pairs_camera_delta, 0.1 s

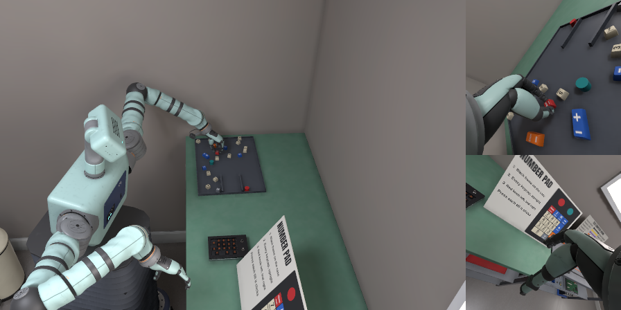R -182 374 1280, -3 77 63, 98 16 -14, 81, tips 13 -10 103, 18 89 104, 3 90 105. L -75 -19 2073, 2 78 63, -98 -10 16, 4, tips 13 -27 104, 13 -51 105, 5 -37 59. Camera 1331, 3 -77 -63

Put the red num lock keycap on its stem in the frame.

R: position x=+0 y=+0 z=+0 rotation rx=+0.1 ry=+0.1 rz=+0.0 thumb thumb_x=+0 thumb_y=+0 thumb_z=+0 index index_x=+0 index_y=+0 index_z=+0 | L: position x=+2 y=-5 z=-11 rotation rx=+0.0 ry=+0.6 rz=+0.5 grip=-4 thumb thumb_x=+1 thumb_y=-8 thumb_z=-2 index index_x=+1 index_y=+7 index_z=-2 middle middle_x=+0 middle_y=+0 middle_z=-3
